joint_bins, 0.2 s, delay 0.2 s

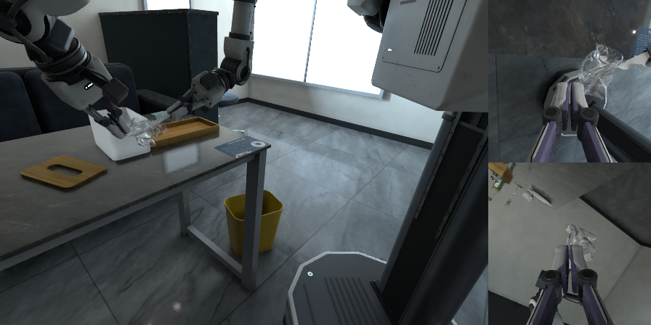R joints 117 -10 111 141 -66 -31, 626 -56 920, 66 65 -38, -72 39 -57, 2. L joints 105 -5 43 32 -73 -45, 697 88 929, -17 -48 -86, -56 -67 49, 2. Torso joints 659. Camera 479 547 1096, -3 -89 -45, -100 2 4

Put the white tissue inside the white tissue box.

128 128 129 128 128 128 1 128 128 128 128 128 128 0 128
